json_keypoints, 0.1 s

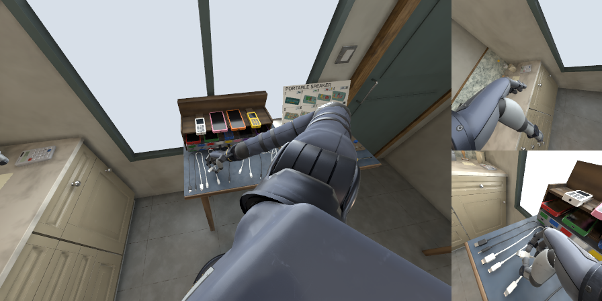R 413 -357 40, 10 41 -91, 99 -16 4, 4, tips 18 33 106, 19 59 109, 6 45 62, -10 43 56, -22 42 51. L 608 60 454, 0 0 -100, -100 0 0, 96, tips 15 12 123, 21 -106 124, 4 -106 125, -13 -107 122, -28 -104 102. Base. Head -53 50. Camera 97 -62 691, 39 -51 -76, -79 -61 0
{"right": {"points": [401.3, -406.2, 148.2, 401.1, -354.7, 39.1, 425.2, -358.5, 40.0], "thumb": [17.5, 32.8, 106.5], "index": [18.6, 59.3, 108.9], "middle": [6.4, 45.1, 62.2], "ring": [-9.8, 43.5, 56.2], "little": [-22.1, 41.6, 50.8]}, "left": {"points": [607.7, 59.9, 574.2, 549.6, 59.9, 454.2, 665.6, 59.9, 454.1], "thumb": [15.1, 12.0, 123.1], "index": [21.1, -105.6, 124.2], "middle": [4.0, -106.2, 125.3], "ring": [-12.6, -106.9, 121.5], "little": [-28.1, -104.4, 102.2]}, "base": [0.0, 0.0, 0.000], "head": [-0.917, 0.868]}

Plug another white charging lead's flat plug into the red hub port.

{"right": {"points": [399.1, -411.2, 149.9, 412.5, -361.8, 40.9, 431.5, -369.6, 41.6], "thumb": [17.3, 38.9, 103.3], "index": [19.5, 51.9, 104.8], "middle": [6.4, 45.1, 62.5], "ring": [-9.9, 43.6, 56.1], "little": [-21.8, 41.6, 50.7]}, "left": {"points": [608.1, 59.9, 573.9, 550.1, 59.9, 453.9, 666.1, 59.9, 453.9]}, "base": [0.2, -0.1, 0.000]}
